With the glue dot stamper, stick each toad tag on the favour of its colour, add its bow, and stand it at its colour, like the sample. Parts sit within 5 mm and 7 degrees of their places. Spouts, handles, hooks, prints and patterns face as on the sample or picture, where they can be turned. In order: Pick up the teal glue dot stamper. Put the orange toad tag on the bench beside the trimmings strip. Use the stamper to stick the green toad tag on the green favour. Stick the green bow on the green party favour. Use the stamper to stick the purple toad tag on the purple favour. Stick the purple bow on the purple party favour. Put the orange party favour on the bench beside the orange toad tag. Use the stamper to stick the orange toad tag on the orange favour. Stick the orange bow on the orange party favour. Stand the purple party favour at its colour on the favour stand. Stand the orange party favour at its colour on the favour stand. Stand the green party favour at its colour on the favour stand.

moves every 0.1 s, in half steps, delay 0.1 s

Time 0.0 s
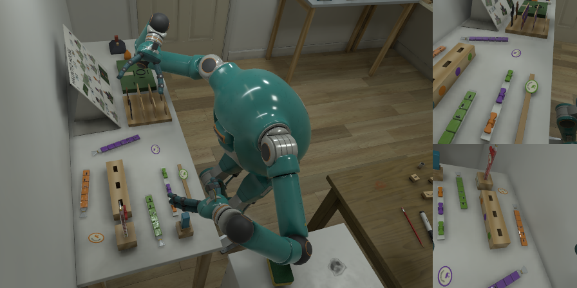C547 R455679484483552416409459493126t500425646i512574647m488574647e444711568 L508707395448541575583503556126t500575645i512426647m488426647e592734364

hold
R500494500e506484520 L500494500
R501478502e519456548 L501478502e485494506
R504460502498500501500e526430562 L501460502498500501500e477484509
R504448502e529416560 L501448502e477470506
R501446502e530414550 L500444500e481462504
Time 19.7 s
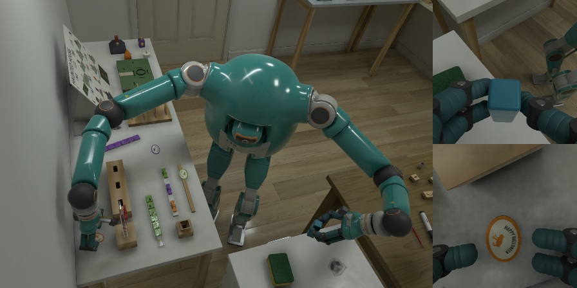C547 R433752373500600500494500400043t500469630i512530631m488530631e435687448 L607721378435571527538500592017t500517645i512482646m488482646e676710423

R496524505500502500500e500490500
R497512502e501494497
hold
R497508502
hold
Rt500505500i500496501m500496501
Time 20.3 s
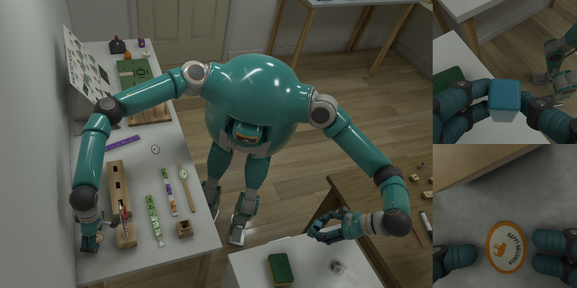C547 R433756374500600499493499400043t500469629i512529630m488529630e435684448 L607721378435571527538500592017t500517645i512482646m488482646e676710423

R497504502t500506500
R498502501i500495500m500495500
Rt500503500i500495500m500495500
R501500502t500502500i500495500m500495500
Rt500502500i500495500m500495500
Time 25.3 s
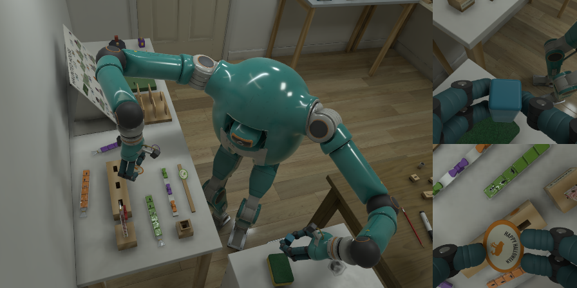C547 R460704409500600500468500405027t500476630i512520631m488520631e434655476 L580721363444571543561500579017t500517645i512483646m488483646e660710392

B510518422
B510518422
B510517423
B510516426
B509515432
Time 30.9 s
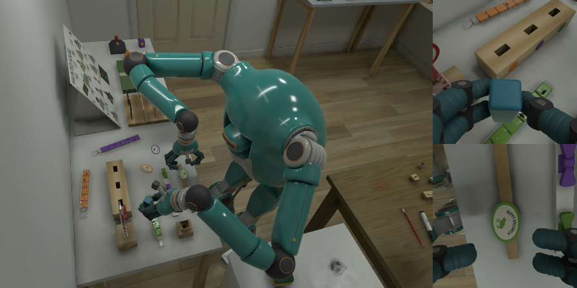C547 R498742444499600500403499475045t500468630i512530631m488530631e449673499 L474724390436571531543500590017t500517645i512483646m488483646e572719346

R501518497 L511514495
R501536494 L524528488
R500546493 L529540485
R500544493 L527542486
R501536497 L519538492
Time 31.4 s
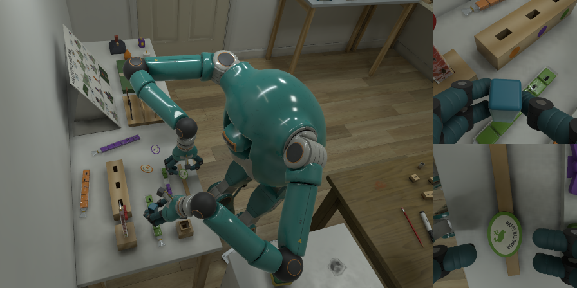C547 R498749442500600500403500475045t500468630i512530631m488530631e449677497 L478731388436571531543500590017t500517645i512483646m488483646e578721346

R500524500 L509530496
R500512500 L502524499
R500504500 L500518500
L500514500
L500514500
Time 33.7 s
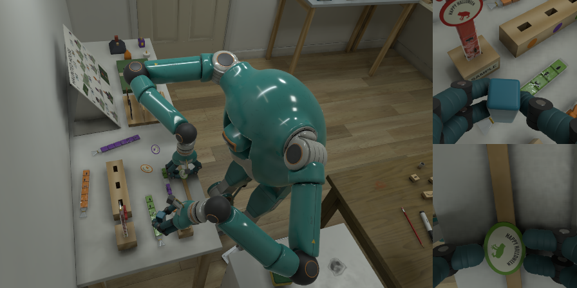C547 R498754442500600500403500475029t500475630i512522631m488522631e449681497 L487723376433570522531500595017t500517645i512482647m488482646e590716342

Rt500498500i500495500m500501500 L551460416499468498500
R498500501t500501499i500499499m500499499 L549462423500472500500
R500490500t500504499i500499499m500498499 L538472439500478500500
R499478498500504500500t500505498i500500499 L525482459500484500500
R496470491500518500500i500497499m500496499 L511490480
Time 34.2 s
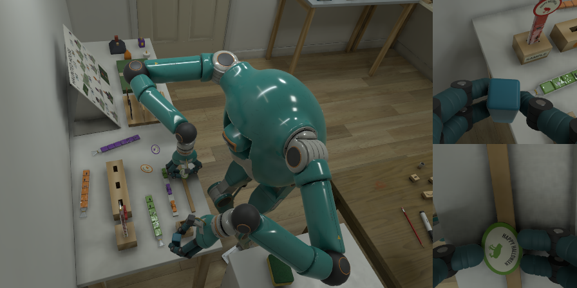C547 R498753442500600500403500475027t500475629i512518630m488520630e449680497 L500713355429571504505500600017t500517645i512482647m488482646e606707340

R494468485500536500500t500504499 L503498493
R490476475500558500500
R487488467500574500500
R485494464500582500500e505496482
R485494464500582500500
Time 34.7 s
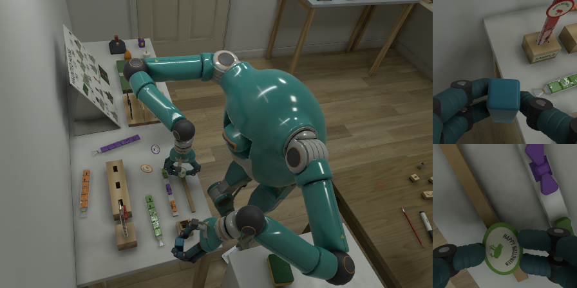C547 R496746437500600500401500516026t500476630i512518631m488519631e450677495 L501712352429571501502500600017t500517645i512482647m488482646e608706340

R485494464499582503500
R486494466499584503500
R486494466498584501500
R486494466500582500500 Lt500473486i500524490m500524490
R488494465500582500500e508494477
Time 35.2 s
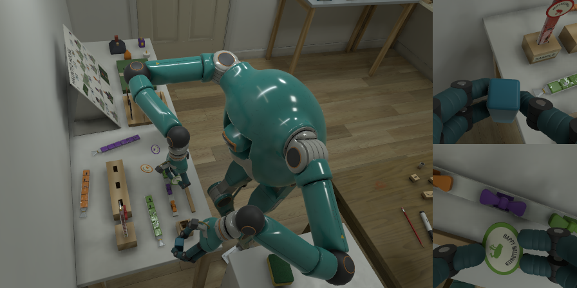C547 R492745428500600500441500580026t500476630i512518631m488519631e451677490 L501712352429571501502500600017t500517645i512482647m488482646e608706340

R487492463498582501500
R487492463498582501500
R486494466500584500500
R486494466500584500500
R485494464499582503500
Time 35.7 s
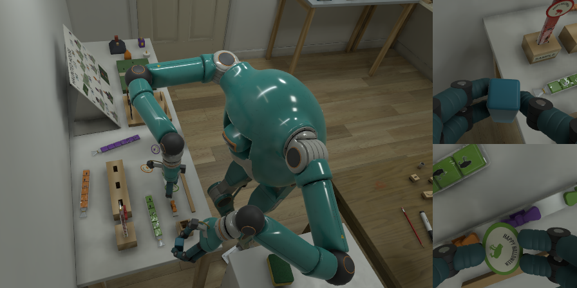C547 R489743418500600500514500599026t500476630i512518631m488519631e454676484 L501712352429571501502500600017t500517645i512482647m488482646e607706340

R485492464499582503500
R486492466500582500500
R486494466500582500500
R485494464498584501500
R487494463498584501500e515490475
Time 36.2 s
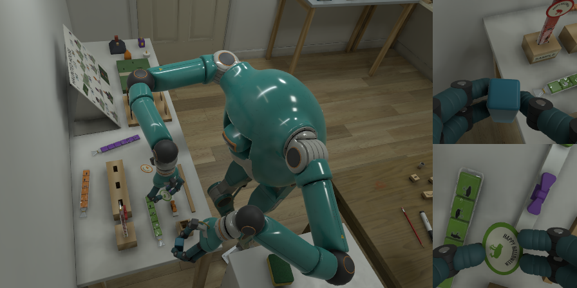C547 R485741409500600500579500562026t500476630i512518631m488519631e457676478 L501712352429571501502500600017t500517645i512482647m488482646e607706340

R488494465500582500500
R488492465500582500500
R486494466499582503500
R485492464499582503500
R485492464500584500500
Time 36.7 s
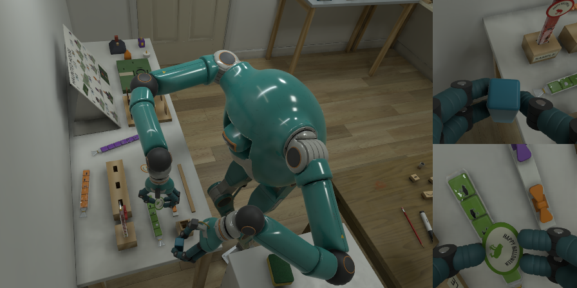C547 R481739399500600500599500489026t500476630i512518631m488519631e461675471 L501712352429571501502500600017t500517645i512482647m488482646e608706340

R486492466500584500500
R486494466498582501500
R486494466498580501500
R487494467498574501500
R492496474500558500500
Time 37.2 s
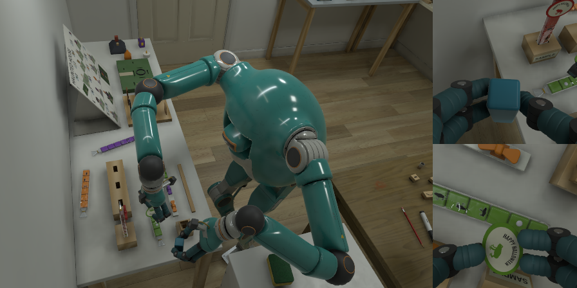C547 R477737390500600500564500423026t500476630i512518631m488519631e466674464 L501712352429571501502500600017t500517645i512482647m488482646e608706340

R493496483500540500500
R497498492500520500500
hold
hold
hold
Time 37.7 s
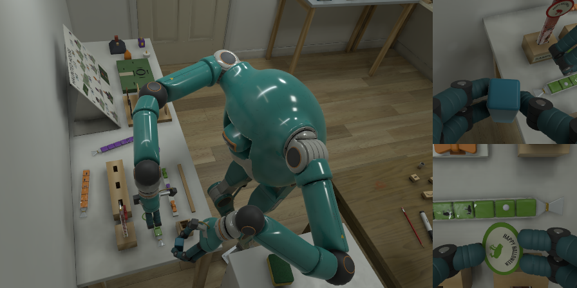C547 R476736386500600500536500407026t500476630i512518631m488519631e469674460 L501712352429571501502500600017t500517645i512482647m488482646e608706340

R506516501500502500500
R511534502
R518548502500502500500e504508495
R521554502500504500500e514470488
R514548503500504500500e517460486
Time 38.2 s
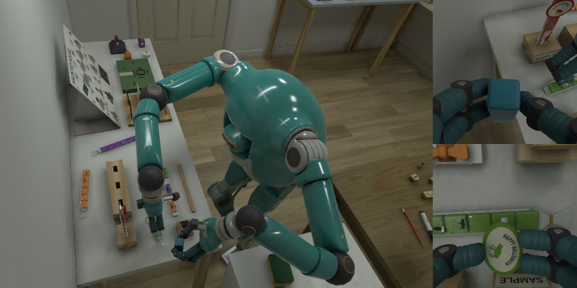C547 R479744386500600500535500406026t500476630i512518631m488519631e470676460 L501712352429571501502500600017t500517645i512482647m488482646e608706340

R506538501e514480488
R503530501 L500500500
R500522500
R500514500
hold
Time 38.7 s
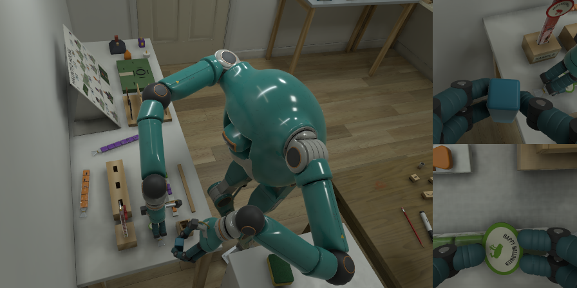C547 R480753386500600500533500406026t500476630i512518631m488519630e473672457 L501712352429571501502500600017t500517645i512482647m488482646e608706340

hold
R501502502t500504498
R501500502t500502499i500499500m500499500
R500500500t500499500i500501500m500501500
Rt500498500i500502500m500502500
Rt500496500i500504500m500504500
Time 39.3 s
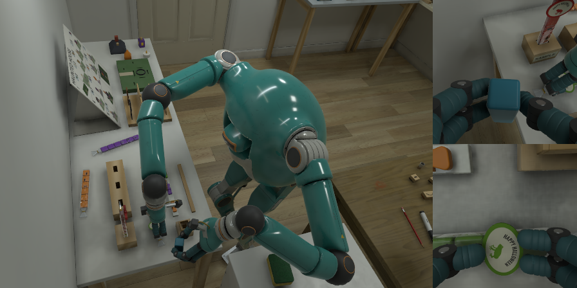C547 R480753386500600500533500406026t500475630i512518631m488519630e473672457 L501712352429571501502500600017t500517645i512482647m488482646e608706340

Rt500495500i500505500m500505500
Rt500492501i500511500m500509500
Rt500494501i500509500
R500496500i500508500
R500494500t500497501i500504500
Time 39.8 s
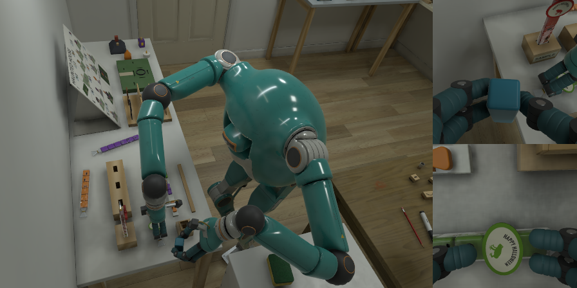C547 R480753386500600500533500406043t500468630i512528631m488528630e473672457 L501712352429571501502500600017t500517645i512482647m488482646e608706340

R500492500t500500499i500501500
R500492500t500502499
R500494500
Rt500502500
hold
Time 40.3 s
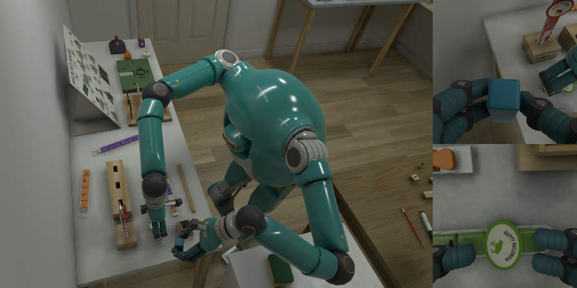C547 R480751386500600500533500406044t500468630i512530631m488530630e472671457 L501712352429571501502500600017t500517645i512482647m488482646e608706340

hold
Rt500506500i500495500m500495500
hold
Ri500495500m500495500
Rt500503500i500495500m500495500
Rt500502500i500495500m500495500
Rt500502500i500495500m500495500 Lt500474487i500524489m500524489
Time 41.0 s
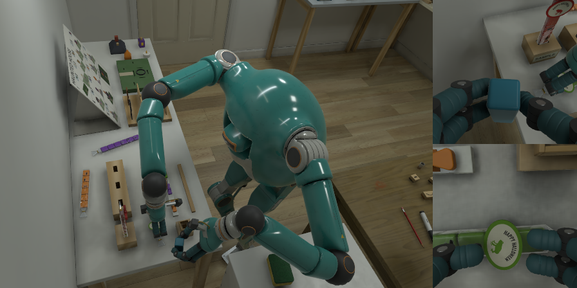C547 R480751386500600500533500406033t500474630i512525630m488524630e472671457 L501712352429571501502500600017t500517645i512482647m488482646e608706340

Rt500503500i500495500m500495500
Rt500503500i500495500m500495500
Rt500504500i500495500m500495500
Rt500504499i500495500m500495500
Rt500504499i500495500m500495500
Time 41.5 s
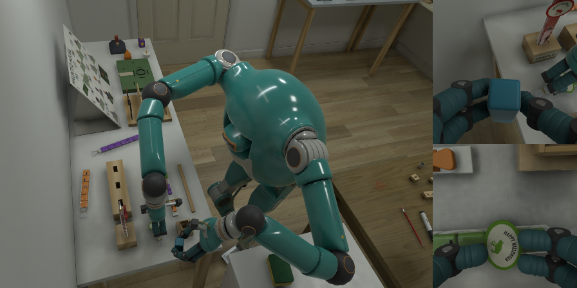C547 R480751386500600500533500406022t500478630i512518630m488517630e472671457 L501712352429571501502500600017t500517645i512482647m488482646e608706340

Rt500504500i500495500m500495500
Rt500504500i500495500m500495500
Rt500504500i500495500m500495500
Rt500504500i500495500m500495500
Rt500504500i500495500m500495500
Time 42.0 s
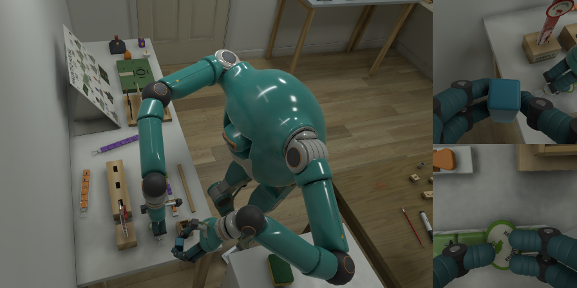C547 R480751386500600500533500406009t500484629i512510631m488510630e472671457 L501712352429571501502500600017t500517645i512482647m488482646e608706340

Rt500504500i500495500m500496500
Rt500505500m500497500
R498500501t500505500
R496502501t500505500
R496506501t500500499
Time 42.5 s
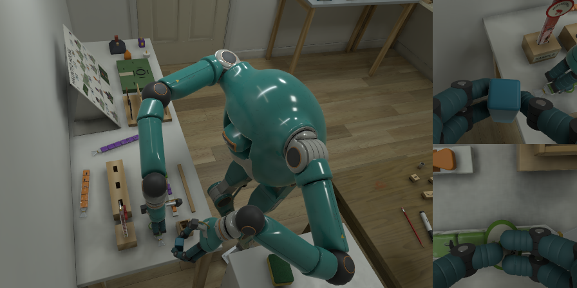C547 R480751386500600500533500406000t500491630i512505631m488505630e472671457 L501712352429571501502500600017t500517645i512482647m488482646e608706340

R498512501t500503497i500496498m500496498
R501518502t500509493i500492495m500492495
R501526502t500514490i500488492m500488492
R499534503
R499540506t500512492i500490495m500490495
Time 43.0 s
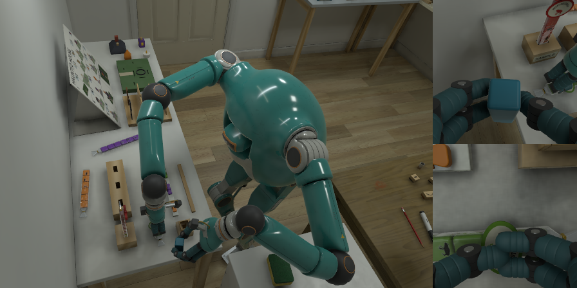C547 R480753386500600499533499406000t500496626i512501627m488501627e472673457 L501712352429571501502500600017t500517645i512482647m488482646e608706340

R498542508t500510495i500492497m500492497
hold
hold
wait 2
R498532511t500507498i500495500m500495500
R498522508t500505500i500496502m500496502
